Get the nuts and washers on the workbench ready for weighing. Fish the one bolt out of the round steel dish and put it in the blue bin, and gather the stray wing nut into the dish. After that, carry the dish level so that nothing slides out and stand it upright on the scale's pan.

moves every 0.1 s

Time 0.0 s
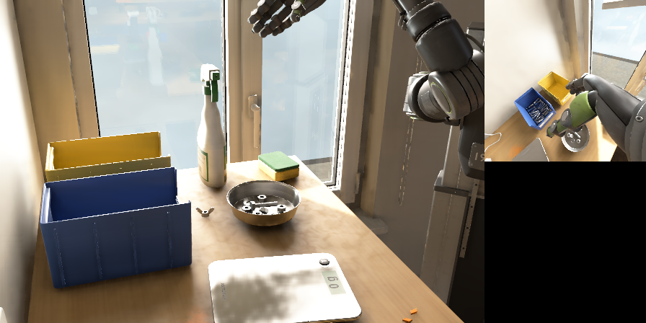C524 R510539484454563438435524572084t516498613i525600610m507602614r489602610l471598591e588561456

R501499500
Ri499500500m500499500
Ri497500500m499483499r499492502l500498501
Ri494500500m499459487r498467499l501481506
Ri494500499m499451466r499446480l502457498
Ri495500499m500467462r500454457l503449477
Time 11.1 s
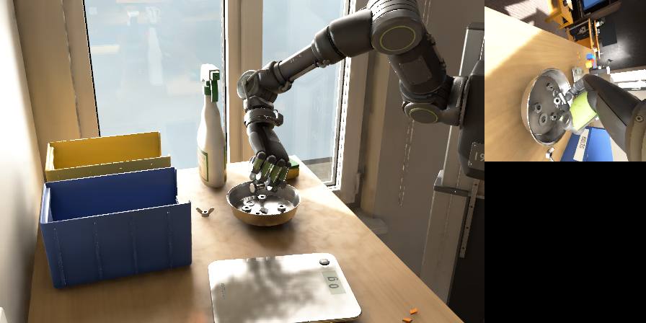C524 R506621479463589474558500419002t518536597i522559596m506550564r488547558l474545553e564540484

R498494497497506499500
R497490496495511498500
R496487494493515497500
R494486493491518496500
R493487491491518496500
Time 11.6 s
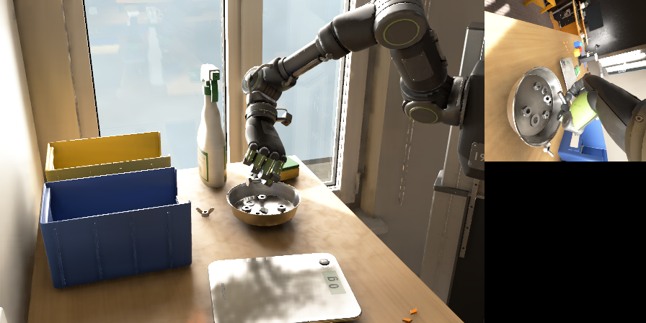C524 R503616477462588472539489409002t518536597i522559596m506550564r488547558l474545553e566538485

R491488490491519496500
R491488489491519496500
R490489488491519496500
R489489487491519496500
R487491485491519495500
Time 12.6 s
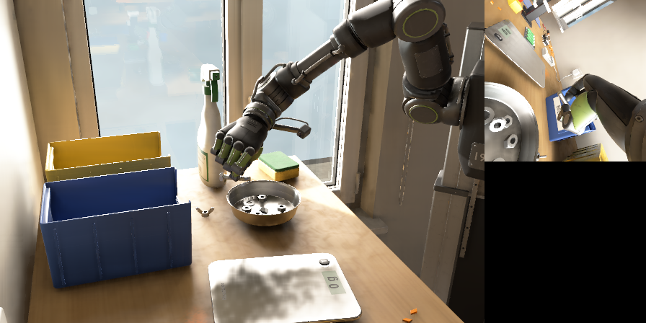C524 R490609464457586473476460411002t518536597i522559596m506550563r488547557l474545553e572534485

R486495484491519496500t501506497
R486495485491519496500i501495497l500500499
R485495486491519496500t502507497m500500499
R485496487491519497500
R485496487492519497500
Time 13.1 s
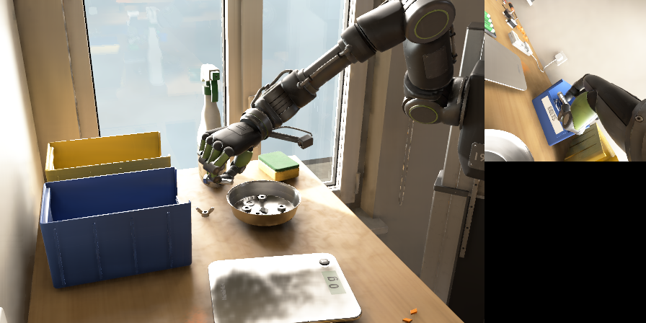C524 R483607457455585473448451430002t518537597i522559596m506551561r488547556l474545551e575535482

R484496487492519496500
R477496484493518496500
R469495482495517496500
R458497479497516495500
R448498479498515494500
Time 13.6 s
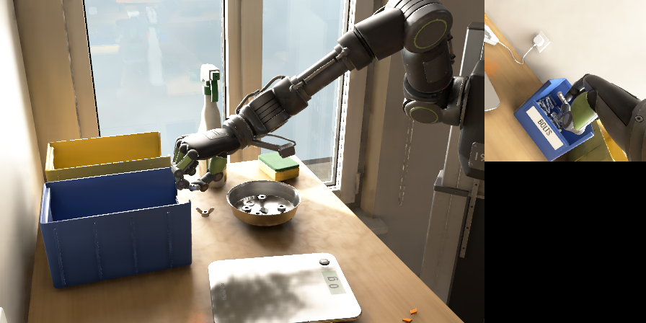C524 R468606449455587479427451452002t518537597i522559596m506550561r488547556l474545551e572538479

R444503480499515494500
R444509482499515494500
R459522488499516494500
R476533494499515495500
R491539497500510497500
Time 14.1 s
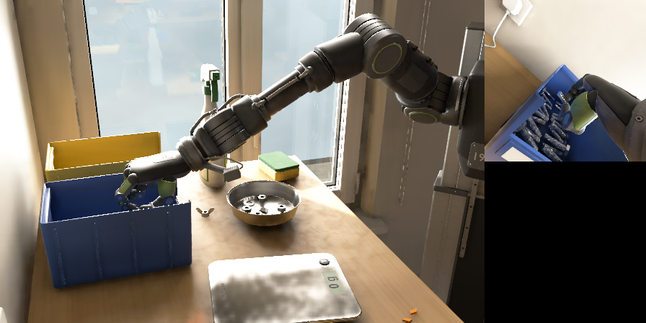C524 R448616443461591487413459473002t518537597i522559596m506550561r488547556l474545551e555550481

R498536498500505499500
R500528500
R500519502t501505498i501496498
R501509501t501503498i501497498m500500501
Rm500500502r500500501l500500501
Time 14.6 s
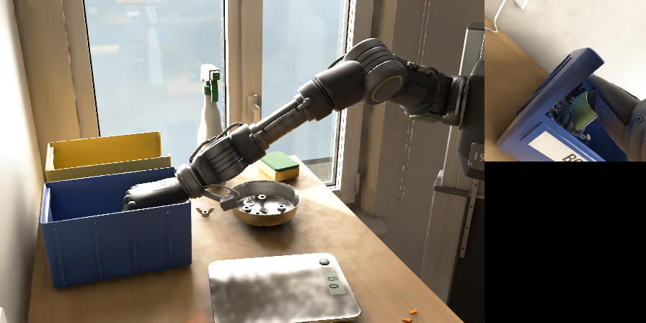C524 R448626443461591488412459475002t518537597i522559596m506550562r488547556l474545551e554560474

hold
Rm500500502r500500502l500499502
hold
hold
hold
R501498501
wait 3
Rt500502499i500499499
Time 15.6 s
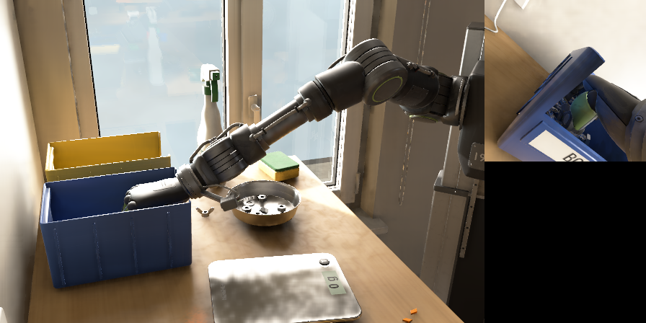C524 R448626443461591488412459475002t518536597i523558596m506550564r488547558l474544553e555560474

Rt499500500i500499500
Rt500499500i500501500
Rt500498500i500502500
Rt501497500i500503500
Rt501494501i499509502m500500503r500500502l500500501
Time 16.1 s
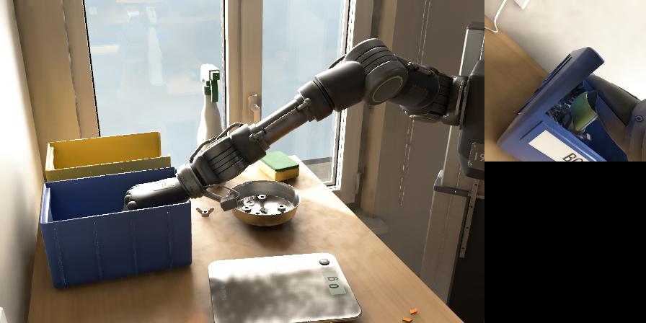C524 R448626443461591488412459475005t518534597i522561596m506550564r488547558l474544553e555560474

Rt500496500m500500504r500501503l500500503
Rt500499500i498506501m500500505r500499504
Rt500502500i499502500m500500504r500499504l500500503
Rt500502500l500500502
hold
Rm500500501l500500501
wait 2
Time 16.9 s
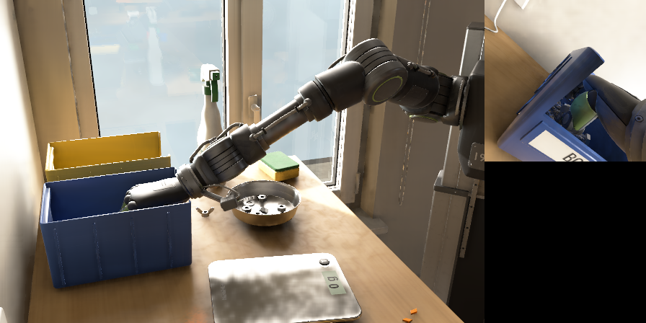C524 R448626443461591488412459475010t518533597i521568598m506550570r488546563l474544558e555560474

R502493501t500498500i499502500
R502484501500499501500
R504469501499499501500i500502500
R507458502498498501500
R520453506497497502500
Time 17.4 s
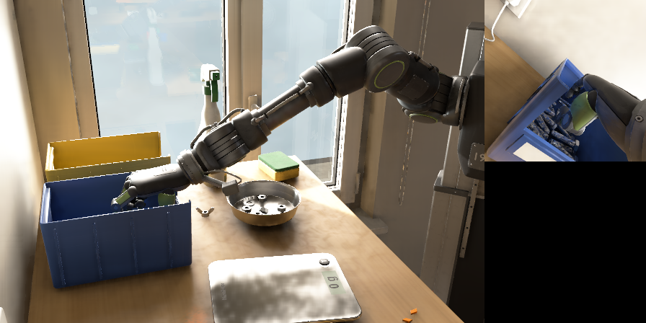C524 R449617443460591487413458474012t518531597i521570598m506550571r488546563l474544558e556553477

R534457511497496502500
R549471514497496502500e546467494
R558485517497497502500
R559497524497497501500
R554502528498497501500
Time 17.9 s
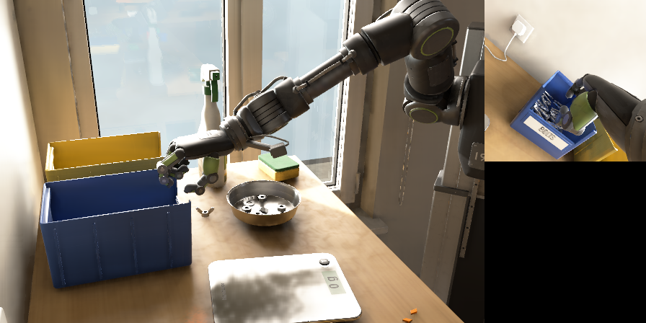C524 R470605450458588480416453471013t518531597i521570598m506550571r488546563l474544558e576539475

R539505529503493500500
R523506526509490498500
R510506523513487497500
R503507524516486496500e486488525
R499508526517485496500
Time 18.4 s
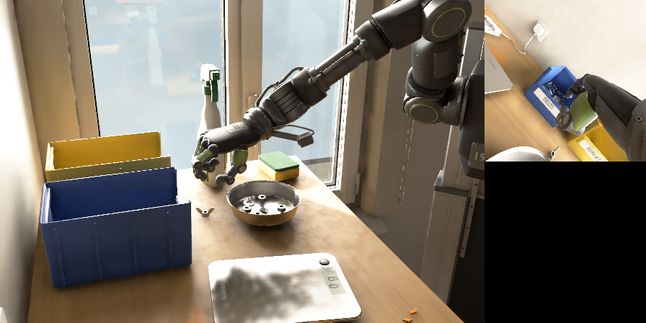C524 R481608462463592485421460453013t518531597i521570598m506550571r488546563l474544558e580533481

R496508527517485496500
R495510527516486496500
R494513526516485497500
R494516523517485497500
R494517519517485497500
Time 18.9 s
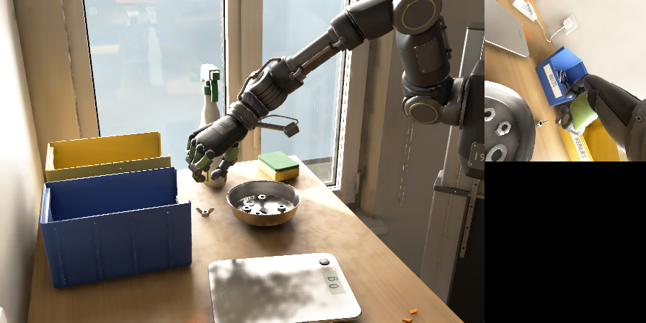C524 R478614475469595503434481427013t518531597i521570598m506550571r488546563l474544558e570533489

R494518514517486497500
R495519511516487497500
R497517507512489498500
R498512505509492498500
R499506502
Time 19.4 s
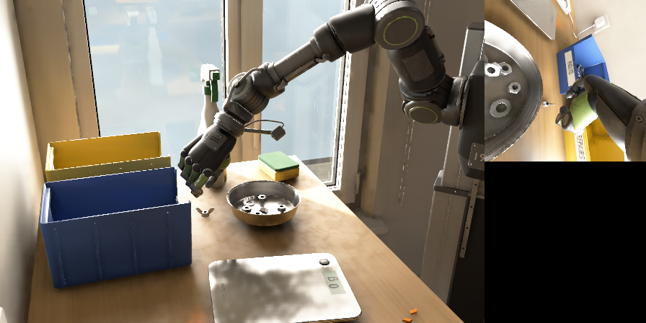C524 R475622480472594518450502413013t518531597i521570598m506550571r488546563l474544558e564538486

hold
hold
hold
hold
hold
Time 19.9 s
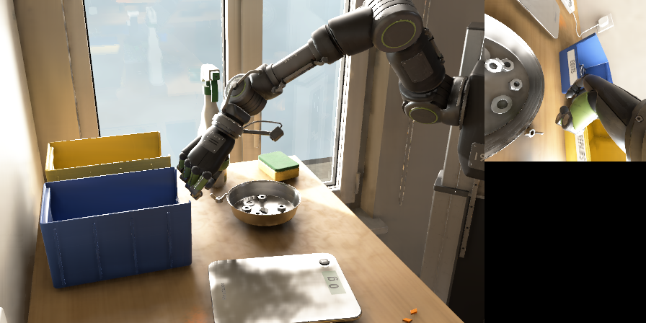C524 R475623481472594519451503413013t518531597i521570598m506550571r488546563l474544558e563539485

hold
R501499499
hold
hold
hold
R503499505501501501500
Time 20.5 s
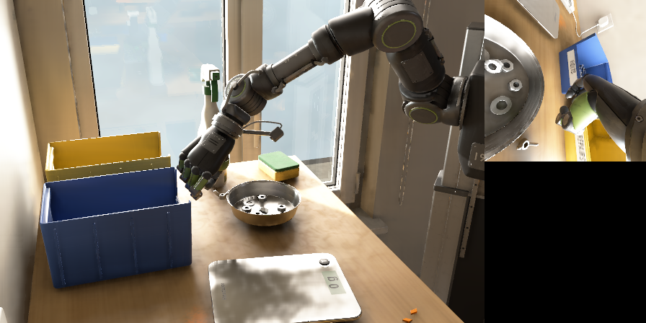C524 R475623480472594519451503413013t518531597i521570598m506550571r488546563l474544558e563539485

R506500510501503502500
R510500519501505502500
R513499526502507503500
R515499532503508503500
R515500531503508504500
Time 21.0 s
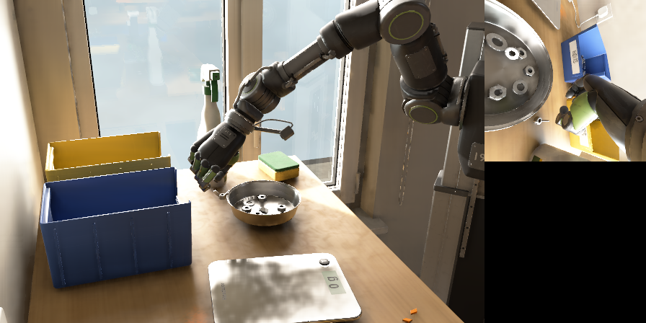C524 R480623491470592525442504418013t518531597i521570598m506550571r488546563l474544558e567536487

R514504529502507503500
R512508524502506503500
R508513515
R504516507501502501500
R501517501
